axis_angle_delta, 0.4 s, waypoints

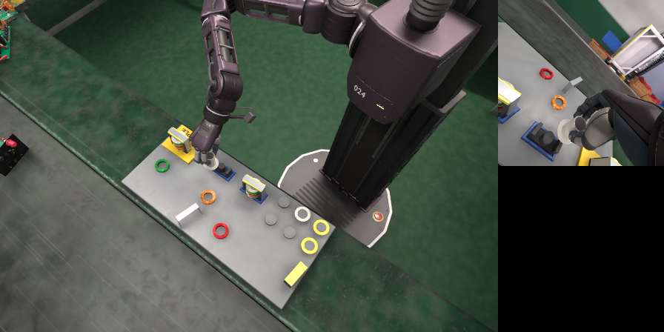R 462 -204 855, 1 0 -100, 98 20 1, 18, tips 13 24 104, 20 55 105, 5 55 105, -8 34 48, -18 34 44. Base. Camera 675 208 1617, -31 -37 -87, -76 65 0

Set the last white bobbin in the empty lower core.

position: -2.2 1.3 -1.1; rotation: 0.47 0.81 0.36 0.5; gripper: 0.4; thumb: 0.1 1.6 -0.5; index: -0.1 -0.8 -0.2; middle: 0.0 -0.8 -0.3; ring: -0.1 0.1 -0.1; little: 0.0 0.0 0.0
base: -0.1 0.0 0.0
